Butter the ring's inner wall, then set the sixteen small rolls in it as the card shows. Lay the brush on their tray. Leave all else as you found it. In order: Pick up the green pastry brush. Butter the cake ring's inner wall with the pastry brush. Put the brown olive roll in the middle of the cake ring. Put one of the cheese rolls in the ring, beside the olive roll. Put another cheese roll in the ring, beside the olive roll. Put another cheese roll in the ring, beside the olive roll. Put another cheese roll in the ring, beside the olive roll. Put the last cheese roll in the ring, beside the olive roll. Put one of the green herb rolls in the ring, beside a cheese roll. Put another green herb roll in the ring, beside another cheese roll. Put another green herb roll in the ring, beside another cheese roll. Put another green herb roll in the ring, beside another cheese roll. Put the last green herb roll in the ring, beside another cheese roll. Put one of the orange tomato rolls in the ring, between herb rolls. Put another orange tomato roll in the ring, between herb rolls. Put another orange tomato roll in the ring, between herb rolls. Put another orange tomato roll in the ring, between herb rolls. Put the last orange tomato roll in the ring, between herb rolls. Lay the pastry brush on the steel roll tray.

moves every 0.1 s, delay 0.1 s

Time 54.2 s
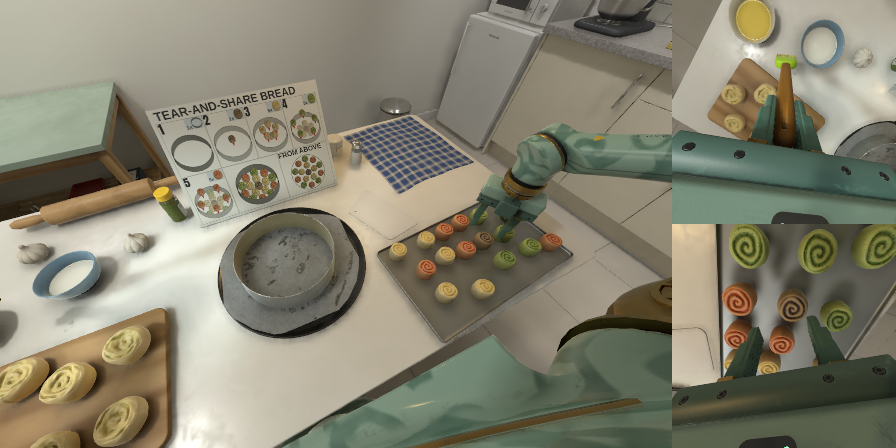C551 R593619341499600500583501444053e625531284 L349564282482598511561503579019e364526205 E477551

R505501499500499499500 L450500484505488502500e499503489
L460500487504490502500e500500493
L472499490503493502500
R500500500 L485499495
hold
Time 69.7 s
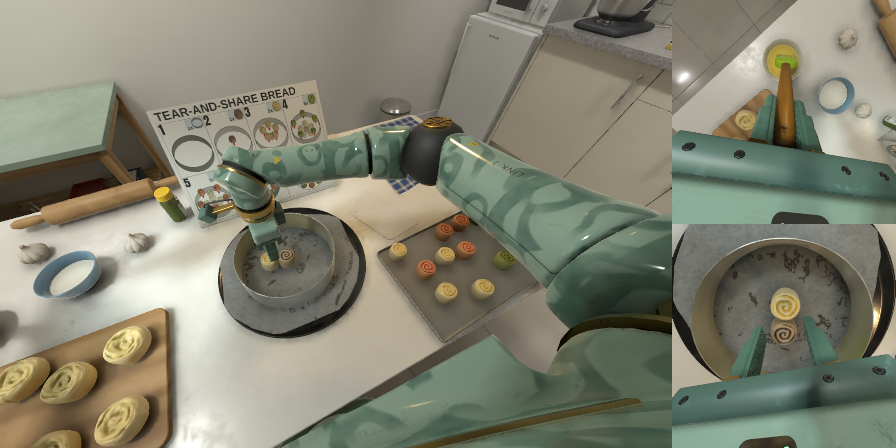C551 R465615329499600501455499590045e540550329 L327565276477596514546498589019e364528201 E477551

R554499501499492499500
R556502501499491499500e554500502
R557504501500491499500
R558505501500491499500
R558504501500491499500
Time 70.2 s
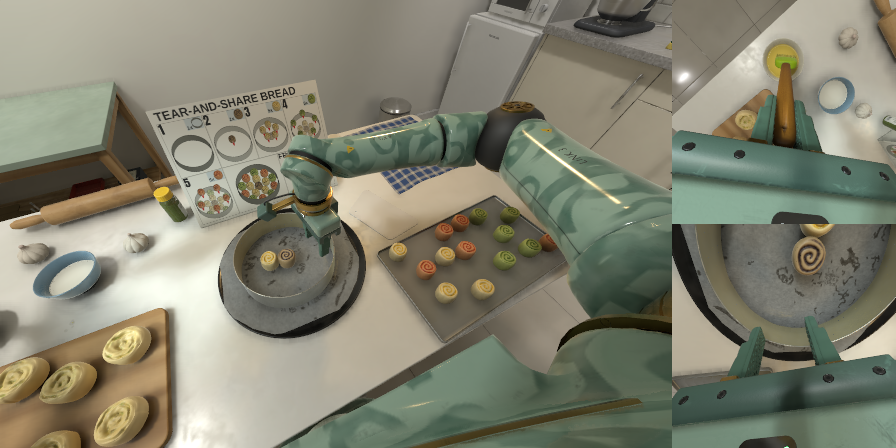C551 R494615329499600501442499581048e568549329 L327564276477596514546498589019e364528201 E477551

R558503501499492499500
R557504501499492500500
R557504501500491500503
R557504501500491499500
R557504501500492499500
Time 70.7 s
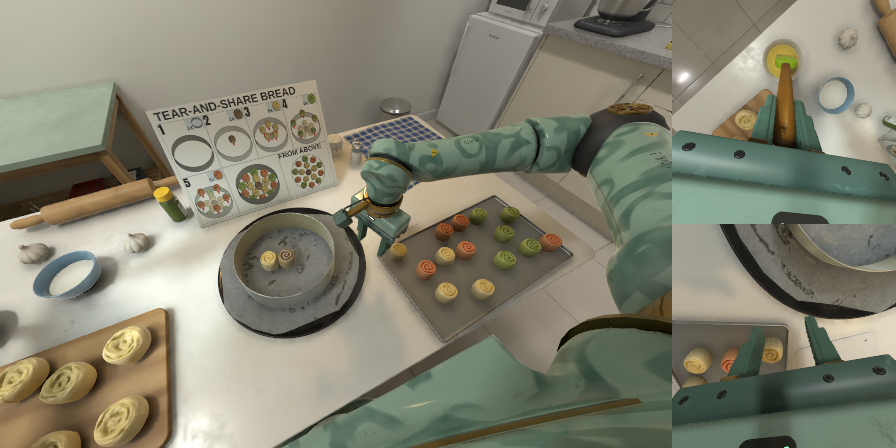C551 R524617329499600501430499571051e597545317 L327564276477596514546498589019e364528201 E477551

R557504501500492499500
R557504501500491499500
R556503501500491499500
R553503501500492499500
R544503501500494500500
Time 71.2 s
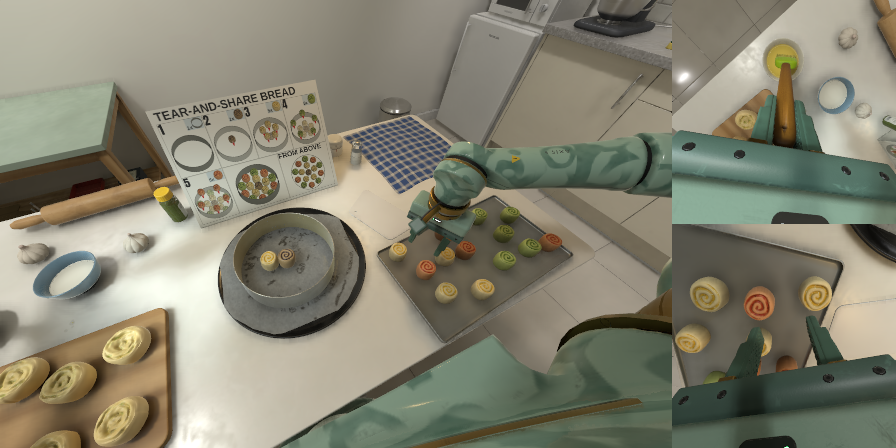C551 R555619329499600500419499559051e618541297 L327564276477596514546498589019e364528201 E477551

R533502500500496500500
R518501500500497499500
hold
hold
hold
